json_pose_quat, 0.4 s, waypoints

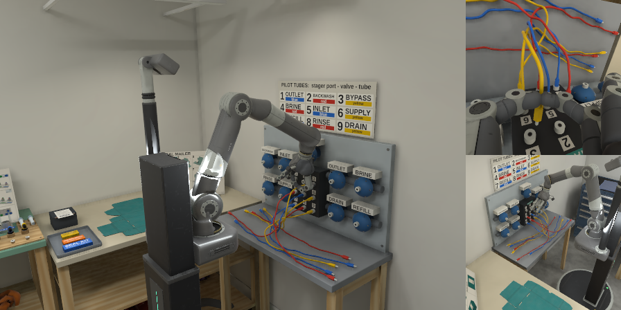R 586 28 246, 8 33 -94, 0 94 34, 0, tips 0 -14 157, 30 103 173, 0 4 160, -30 94 176. Base. Camera -611 -1155 810, 56 80 -23, 81 -58 -4
{"arm": {"position": [0.586, 0.028, 0.246], "rotation": [0.041, 0.010, 0.985, 0.170], "gripper": 0.000, "thumb": [0.000, -0.014, 0.157], "index": [0.030, 0.103, 0.173], "middle": [0.000, 0.004, 0.160], "ring": [-0.030, 0.094, 0.176]}, "base": [0.000, 0.000, 0.000]}

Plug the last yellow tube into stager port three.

{"arm": {"position": [0.601, 0.017, 0.248], "thumb": [0.000, -0.003, 0.150], "index": [0.030, 0.108, 0.170], "middle": [0.000, -0.016, 0.146]}}
